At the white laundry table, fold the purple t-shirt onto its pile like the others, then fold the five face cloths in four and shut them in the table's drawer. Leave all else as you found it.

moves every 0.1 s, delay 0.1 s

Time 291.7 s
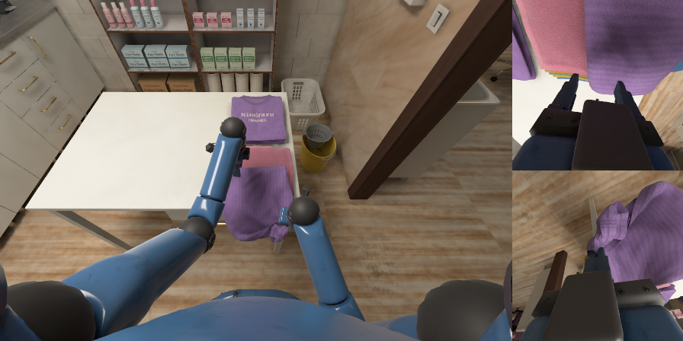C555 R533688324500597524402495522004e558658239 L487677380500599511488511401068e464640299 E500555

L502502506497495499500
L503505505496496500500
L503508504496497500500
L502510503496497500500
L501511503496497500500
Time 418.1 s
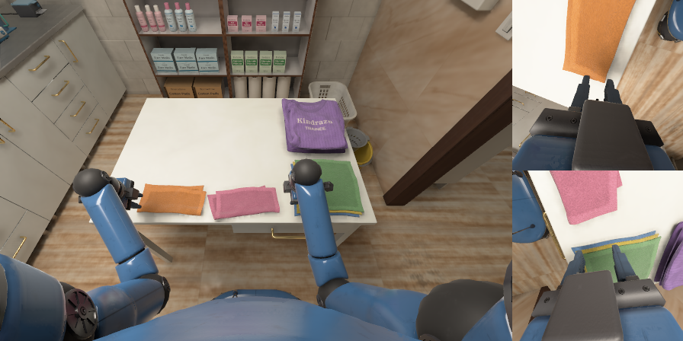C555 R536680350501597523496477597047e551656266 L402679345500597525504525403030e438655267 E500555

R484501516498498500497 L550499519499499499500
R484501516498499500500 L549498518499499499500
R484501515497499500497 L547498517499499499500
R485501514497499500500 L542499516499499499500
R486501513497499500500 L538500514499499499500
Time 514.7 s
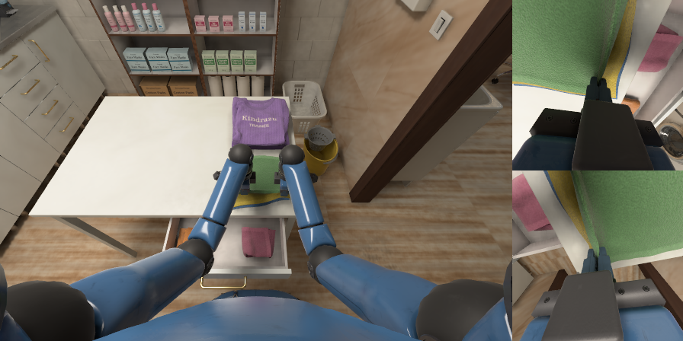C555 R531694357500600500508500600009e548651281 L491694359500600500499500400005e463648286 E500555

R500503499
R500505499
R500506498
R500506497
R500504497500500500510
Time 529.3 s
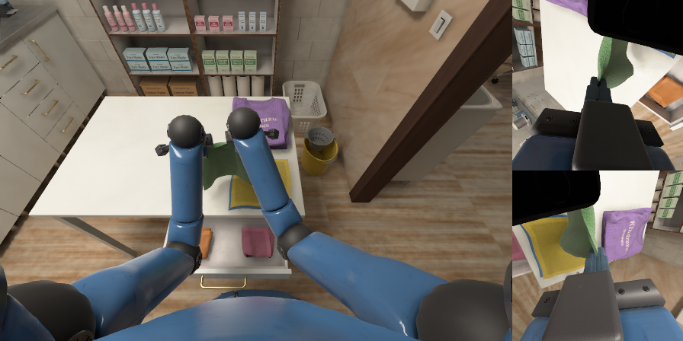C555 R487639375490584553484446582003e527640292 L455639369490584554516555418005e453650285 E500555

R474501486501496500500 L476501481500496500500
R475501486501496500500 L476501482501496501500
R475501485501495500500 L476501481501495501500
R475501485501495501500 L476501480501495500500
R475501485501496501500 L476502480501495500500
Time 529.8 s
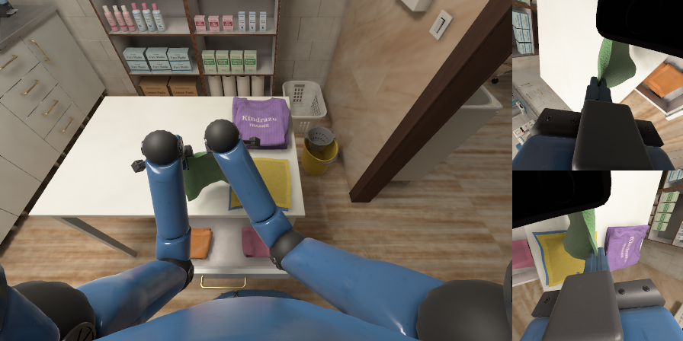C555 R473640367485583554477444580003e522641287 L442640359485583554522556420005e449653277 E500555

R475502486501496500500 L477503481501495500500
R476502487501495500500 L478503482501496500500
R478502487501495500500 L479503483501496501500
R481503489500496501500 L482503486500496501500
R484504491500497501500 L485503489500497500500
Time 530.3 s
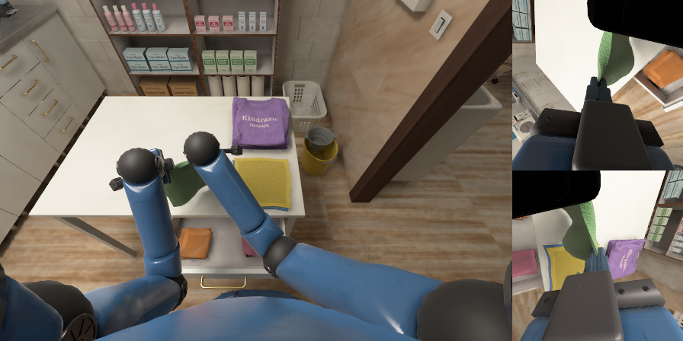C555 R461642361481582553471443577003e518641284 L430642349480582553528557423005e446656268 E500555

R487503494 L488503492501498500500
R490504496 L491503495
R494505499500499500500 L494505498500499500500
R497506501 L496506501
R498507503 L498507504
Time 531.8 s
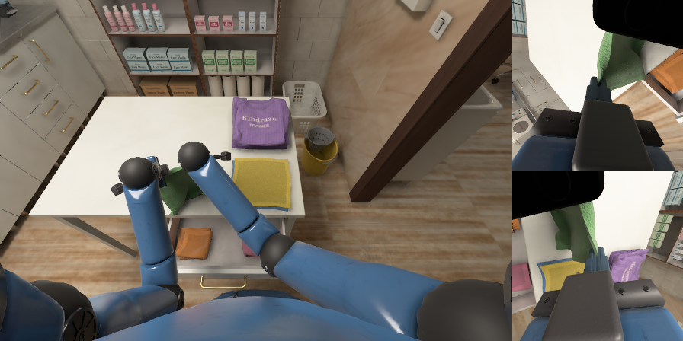C555 R452657370479582554470443576003e516639286 L421657358479582553530557423005e445657263 E500555

R493514518 L493514517
R494514517 L493514517
R494513515 L493513516
R494512514 L494513515
R494512514 L494512514
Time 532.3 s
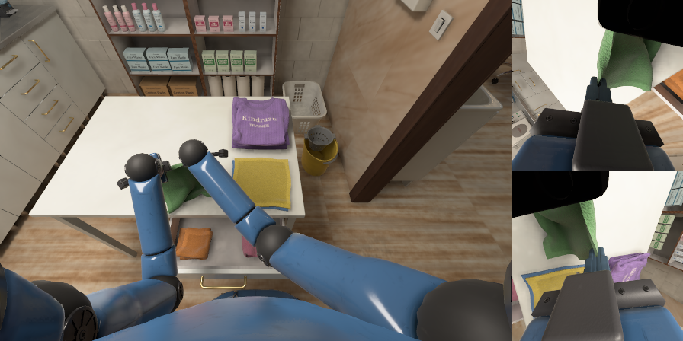C555 R448665379479582554470443576003e514635291 L418665367479582553530557423005e444656267 E500555

R494513515 L494512514501499500500
R494513515501500500500 L494513515
R494512514502500501500 L494513515502500501500
R495511514 L495511514
R496510512 L496510512
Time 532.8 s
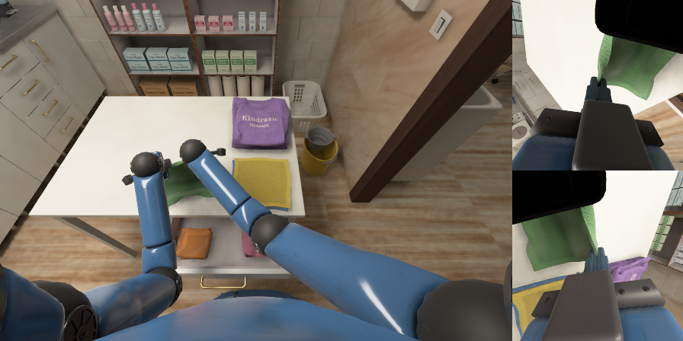C555 R445673387479581555471441575003e511629296 L415672375479581555529559425005e443655271 E500555

R496508510502499500500 L496509510501500500500
R497507507 L497506507
R498503504 L498503504
R499501502 L499501501501499500500
L500500500
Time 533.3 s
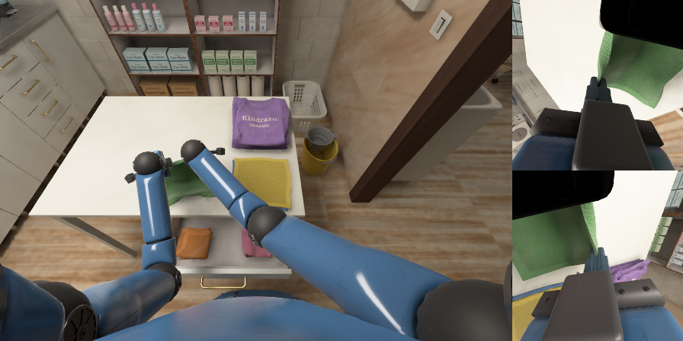C555 R444676391479580556470440574003e509626298 L413676379478580556529560425005e442654272 E500555

hold
hold
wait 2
R501501494500501500500 L500501495500501500500
R502503488499502500500 L501502490499502500500
R503505481499503500500 L502505484499503500500
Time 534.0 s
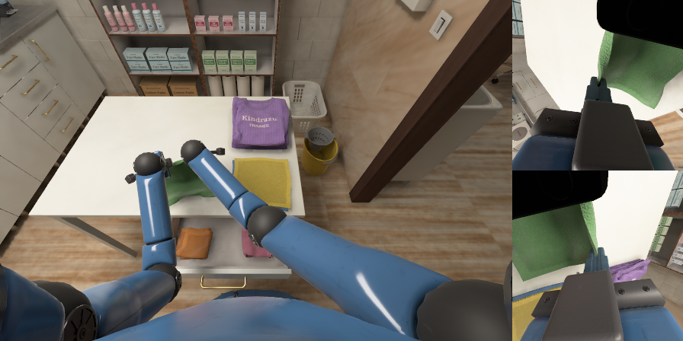C555 R444676389479580556471440575003e510628296 L413676378479580556529559425005e442655270 E500555

R504506477499503499500 L502507480499503499500
R505509475498503499500 L502508479499503499500
R505509477499504500500 L503509480499503500500
R505510480500503500500 L504511482499503500500
R506511483501503500500 L504511485501503500500
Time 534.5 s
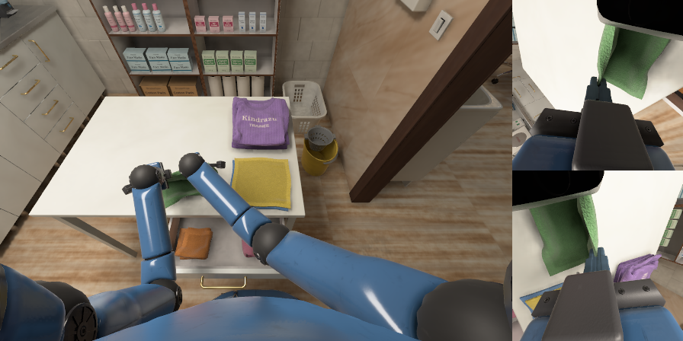C555 R446680377483582555476442578003e513636288 L414681367483582555524558422005e444657261 E500555

R507513484502503500500 L504512487502503501500
R506514484503502501500 L505513487503502501500
R506514486504502501500 L505514488504502501500
R506514487504502501500 L504514489504502501500
R504514489505501501500 L503515490505502502500
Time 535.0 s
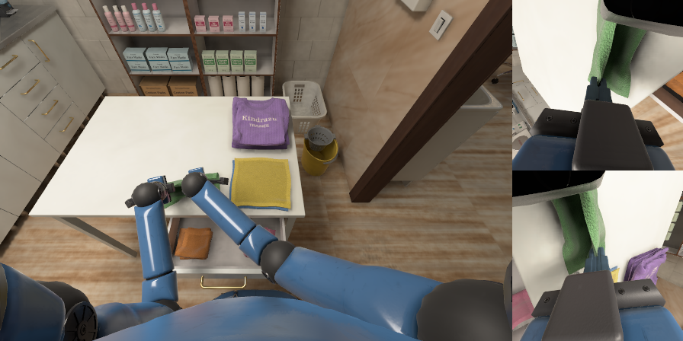C555 R449688369485579560480438576003e518643280 L417688360485579560520562424005e447658249 E500555

R504515490506501502500 L503515490506501502500
R503516490506501502500 L502515491506501502500
R503515490506501502500 L502515492506501502500
R503512493505501501500 L502512493506500501500
R502508495504500501500 L501508495504500501500
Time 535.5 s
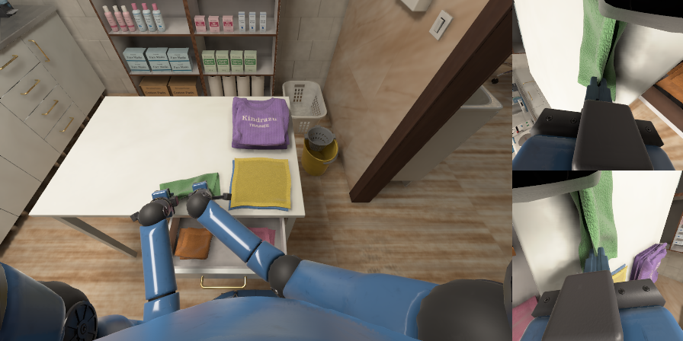C555 R451696363484572568483430570003e523648273 L418696355484572568517570430005e451657238 E500555

R500504497 L500504498502500501500
hold
hold
hold
R502499500501500500510 L500499500501500500510
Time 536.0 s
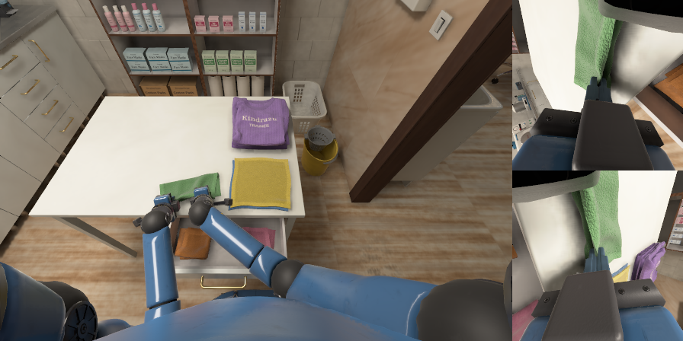C555 R451698362483570570484428568003e523648272 L418698354483570570516572432005e451657237 E500555

R503499500501501500511 L500498500
R504498500501501500500 L500498499
R504497500501500500516 L500498498501500501519
R503498499 L500498497
R502498497501500500507 L501497497501500500506
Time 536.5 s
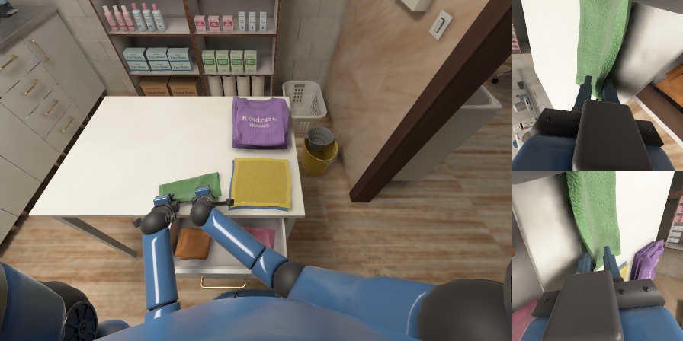C555 R453697362484569571484427567023e525649271 L418697354483569571516573433023e451657236 E500555

R502498495 L502497495
R502497493 L502498493
R501496492 L502497491
R502495490499500500500 L502495489
R502494488 L503494486499500500500
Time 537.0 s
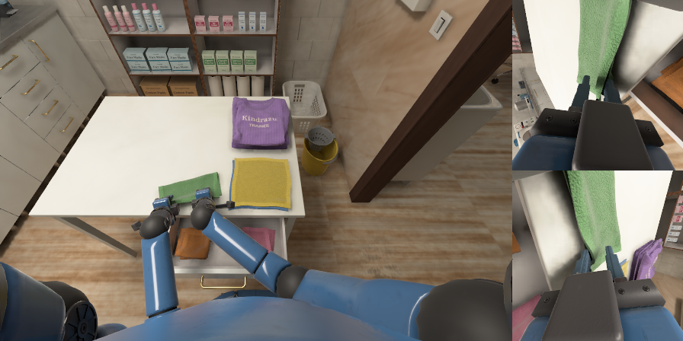C555 R454695358484569571484427567030e527651268 L419695350483568571516573434030e453656231 E500555

R503494487498500500500 L503493486498500500503
R503493487498500500500 L503493488498500499500
R504493488498500499503 L503493492498500499504
R506492490497500499500 L503492497497499498500
R509490491495501499505 L503492500495498496503
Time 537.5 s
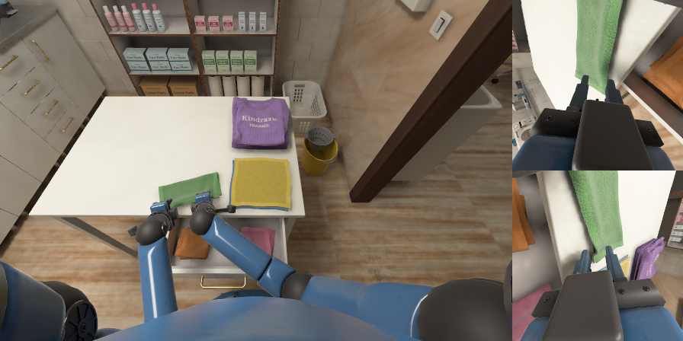C555 R456691352484571568484430569030e530652265 L421691344484572568518570431034e454656228 E500555

R513488491493502498500 L503490502494495493500
R516487492492503498500 L503488503493493491500
R517486492492503498500 L503488503492492491500
R518486493491503497504 L504489503491491490505
R517488494491504497500 L503490503491491491500
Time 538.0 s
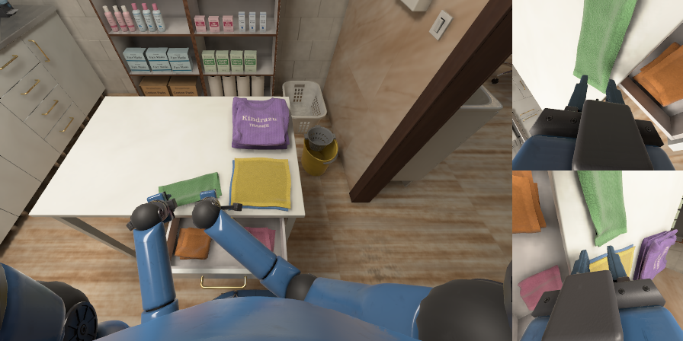C555 R464684347490581557485442580039e532653265 L423685346488582555537555425042e450657239 E500555

R514489495492504498500 L502491503492492492500
R511492496494502499500 L502494502494494494500
R507495497496501499500 L501496501496496496500
R504497499
R501498500 L500499500500499500500
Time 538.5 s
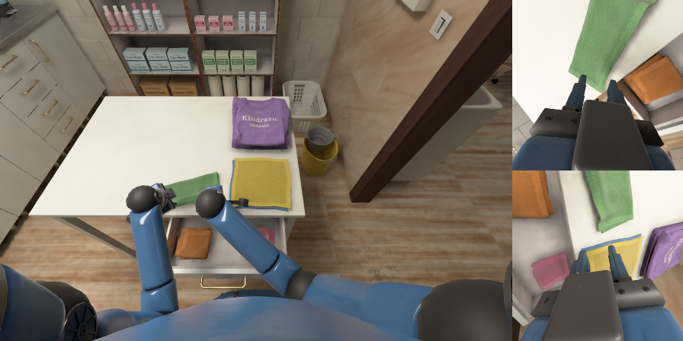C555 R470680345494587549487450586039e532652266 L423682346491588546549544425042e448658247 E500555

hold
L500499500500500500500
hold
L500500500
R501500500 L501500500500499499500
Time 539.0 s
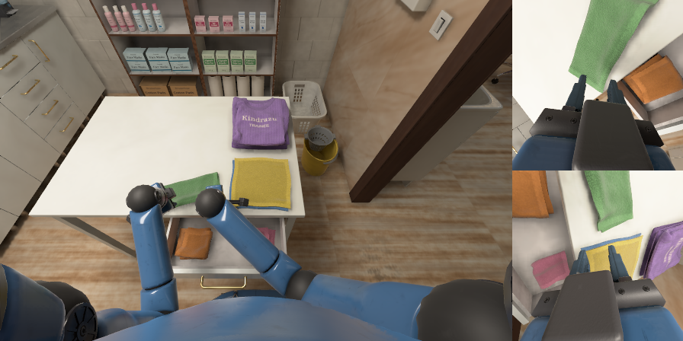C555 R470680345494587549487450586039e532652266 L423682347491588546550544425042e448658247 E500555

R503500500 L501500501500498498500
R505500500499501500500 L501500502499496498500
R507500500498501500500 L502500503498494497500
R510500501498501500500 L503501504498492495500
R512500501498501500500 L503501505498490494503
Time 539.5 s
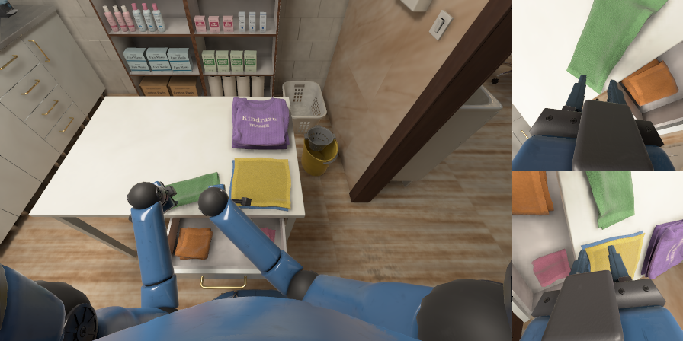C555 R473680345495588548488452587039e533653266 L424683348492590543559539429042e447658250 E500555

R514500501497501500500 L503501506498489494500
R516501501497501500503 L503501506497488493500
R517501501497502499500 L504501506497486492500
R518501502497502499500 L504501507497485493500
R519501502496501500500 L505502507496485493500
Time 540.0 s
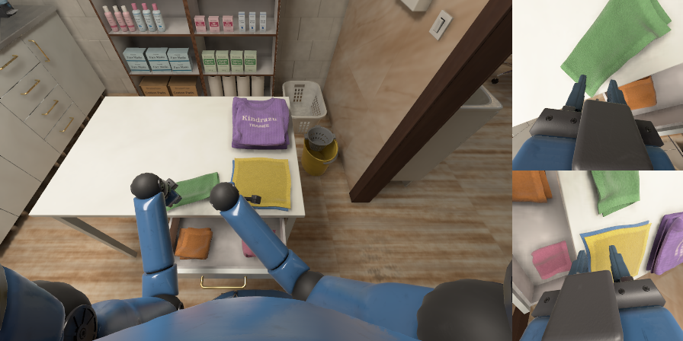C555 R482681345496590543490457590042e537654266 L426683351494593536579527445042e446657257 E500555

R520501501496502500500 L505502508495484493504
R521500502496502500500 L505502508495484493500
R521501502495502499500 L505502508496484493500
R521501502496502499500 L505502508496484493500
R521501501496502500500 L505502508495484494500
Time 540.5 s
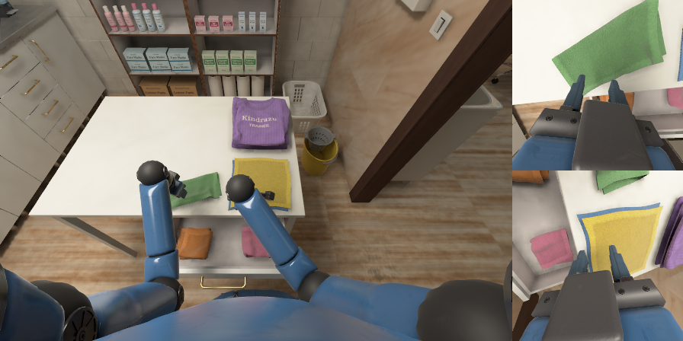C555 R493681346498594535493465593042e540654266 L429685356497596526595511471046e444656267 E500555

R521501502496502500500 L505503508495484495500
R520501502496501499500 L504503508495485496503
R519501502496501499500 L504502507495486496500
R519501502496502500500 L504503507495487497500
R519502502496502500500 L504504507495488497500
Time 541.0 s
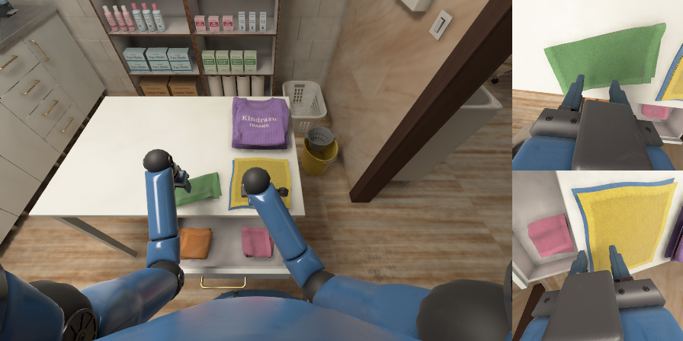C555 R504682347499596528496472596042e543655267 L431687360498599516600502498049e444653276 E500555

R519502502496502499500 L504505508495488497500
R520502503495502500500 L505507508494488497500
R521502503495502500500 L505508508494488498500
R521503503496502499500 L504510508494489499500
R519503503496502500500 L504510507495490499500
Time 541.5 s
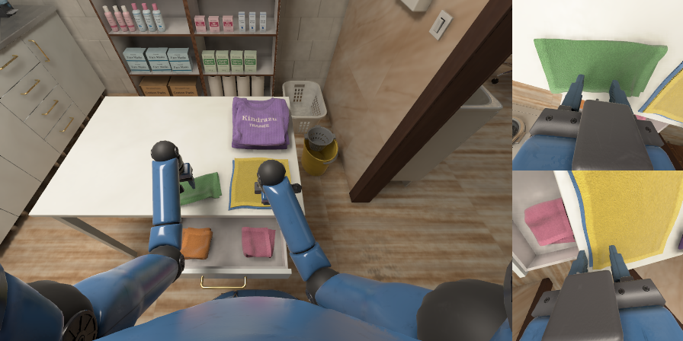C555 R515684348500598520499480598042e546655269 L434691364500600504598499520049e443650284 E500555

R516502503496502500500 L503510505496492499500
R514501502 L502511503497495500500
R510501502498500500500 L501511502
R508501501 L500512501
R507501501 L500512500
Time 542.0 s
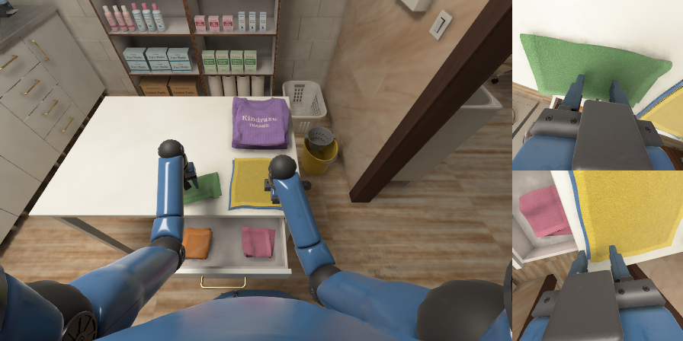C555 R522685350500599515501485599042e547654270 L435697366500600500596500529049e443649288 E500555

R506501500499500499500 L500512499
R503500500 L500510499
R502500500 L500507500
L500503500
hold
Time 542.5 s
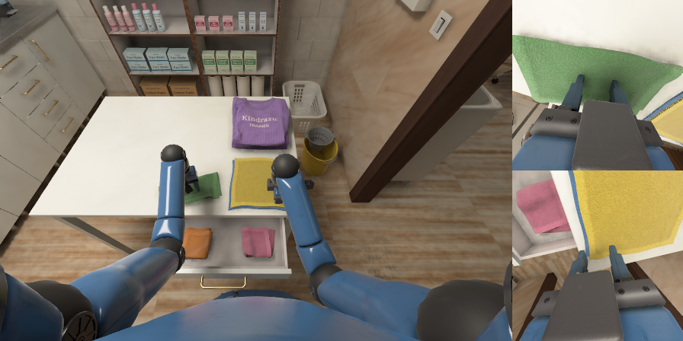C555 R524685350501599514501486599042e547654271 L435702366500600500596500528049e443649287 E500555

hold
hold
L500502500500500500495
hold
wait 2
L500501500500500500497
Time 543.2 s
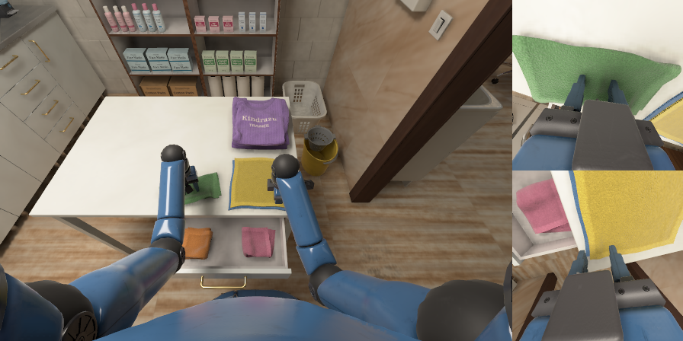C555 R524685350501599514501486599042e547654271 L435702366500600500596500528045e443649287 E500555

hold
hold
L500502500500500500496
hold
L500501500500500500497
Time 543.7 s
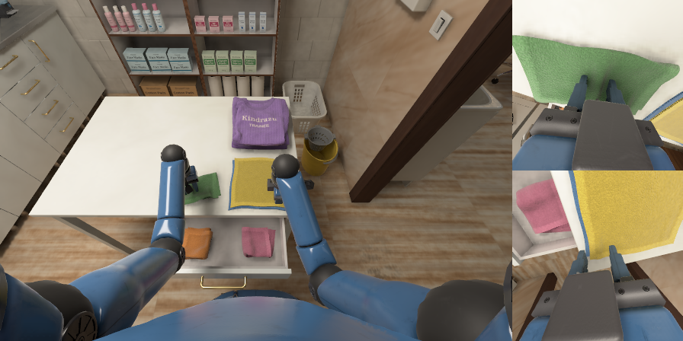C555 R524685350501599514501486599042e547654271 L435702366500600500596500529038e443649287 E500555

L500501500500500500493
hold
L499502499500500500494
hold
L500501500500500500497
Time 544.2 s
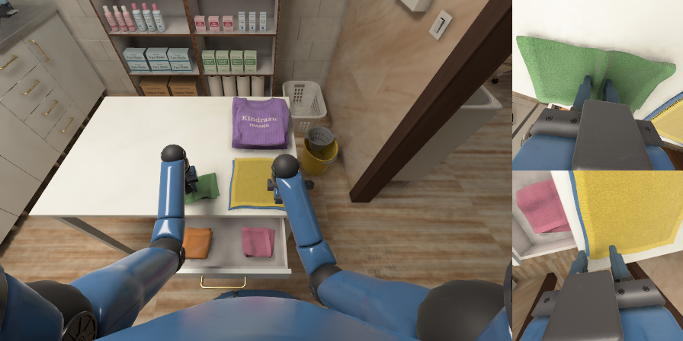C555 R524685350501599514501486599042e547654271 L435702366500600500596500528026e443649287 E500555

hold
L500502500500500500496
hold
L500501499500500500493
hold
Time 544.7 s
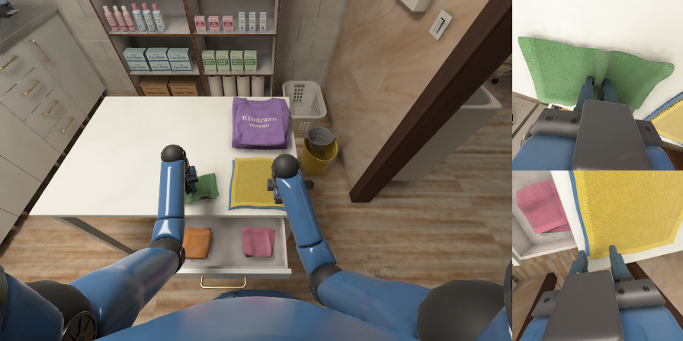C555 R524685350501599514501486599042e547654271 L435702366500600500596500529014e443649287 E500555

hold
L500502500499500500494
hold
hold
L499501500500500500494
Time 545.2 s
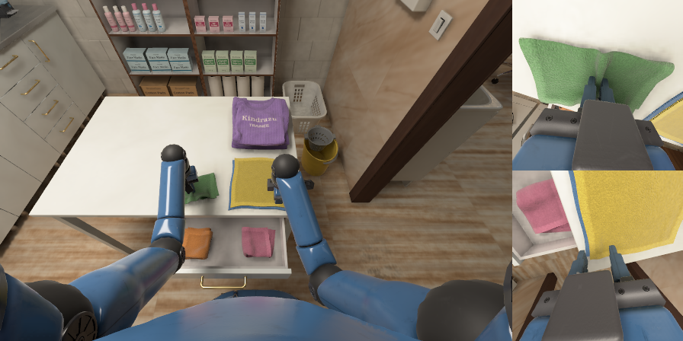C555 R524685350501599514501486599042e547654271 L435702367500600500596500529011e443649288 E500555

L499501499500500500494
L500502499500500500495
L500502500500500500495
L500501499500500500495
hold
hold
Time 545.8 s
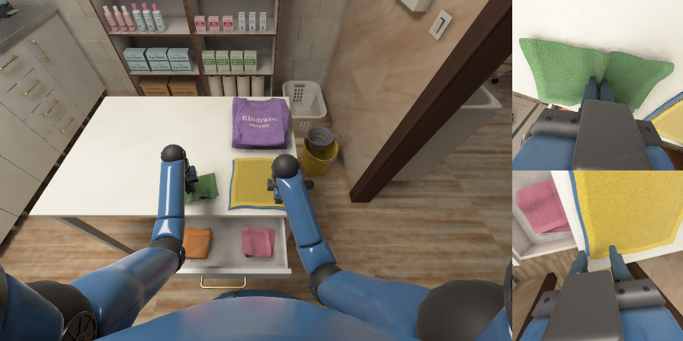C555 R524685350501599514501486599042e547654271 L435702366500600500596500529010e443649287 E500555

hold
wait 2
L500499500
L500496500501500499500
L500491499
R500499500 L500486499502500499500
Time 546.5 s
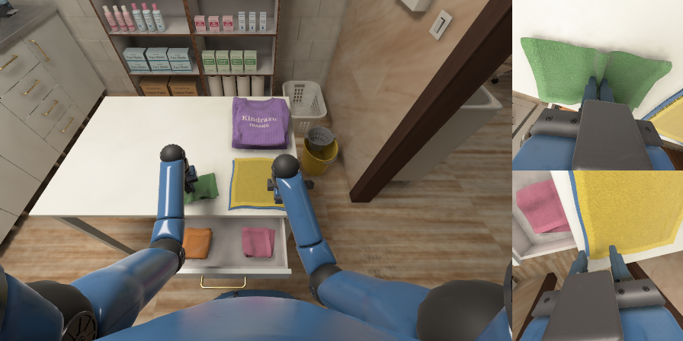C555 R524685350501599514501486599042e548654270 L435700366501600501596499529010e443649286 E500555

L501481499502501499500
L501479499503501498500
L501479499503501498500
L501479499503501498500
L502479499504501498500
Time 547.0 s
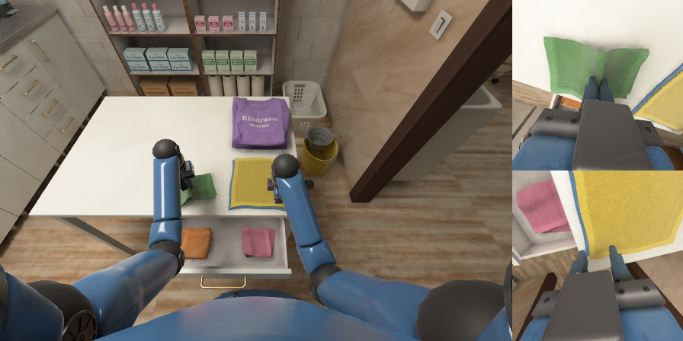C555 R524685350501599514501486599042e547654271 L435689366504600507596494527010e443650285 E500555

L502480497504501497500
L503480495505502496500
L505479494506503496500
L508478491507505494500
L510479487508506493500
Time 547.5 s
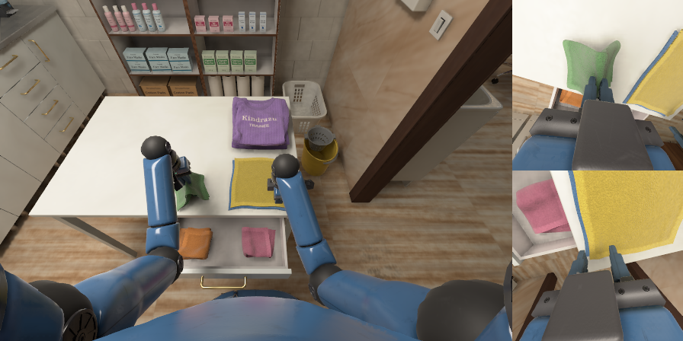C555 R524685350501599514501486599042e547654271 L438677363512598517597484521010e442652280 E500555

L512484485508507492500
L513489484506507491500
L515494482504506490500
L517499480503506490500
L519501477502506490500
